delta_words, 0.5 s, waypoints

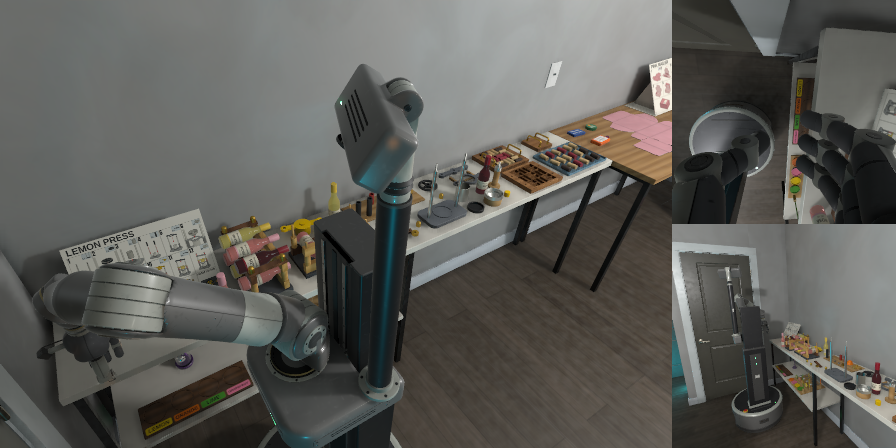R -593 946 634, -4 100 9, -50 -9 86, 33, tips 0 -29 176, 30 27 178, 0 27 178, -30 27 178. Base. Camera 1906, -1 62 79, 100 1 0

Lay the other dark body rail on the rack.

R right 32 down 52 away 177 tipnear 1t500501500i500500500m500500500r500500500 B501500500
